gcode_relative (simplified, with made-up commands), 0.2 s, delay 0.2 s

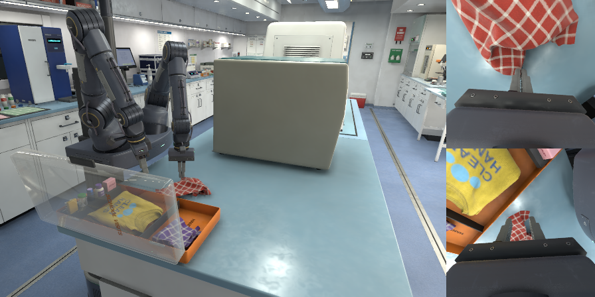R 284 -230 134, 0 21 -98, -77 63 13, 37. L 342 -46 37, 0 -5 -100, -88 -47 2, 2. Base. Camera 932 -1031 579, -35 87 -34, 93 38 2

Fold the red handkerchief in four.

T2 G91 G1 X-3.8 Y14.1 Z2.3 A-0.3 B-0.3 C-5.7 S0.0
